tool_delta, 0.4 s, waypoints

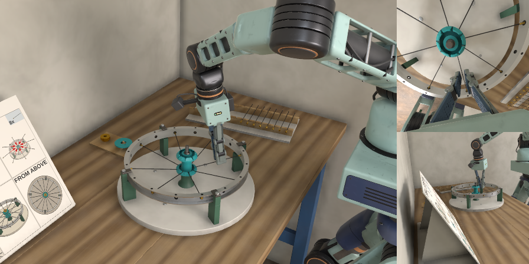R 74 658 987, 17 98 5, -27 0 96, 12. Base. Camera 752, 2 51 86, 100 -3 0

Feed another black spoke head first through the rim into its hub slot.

R487536472499503445500 B500500500
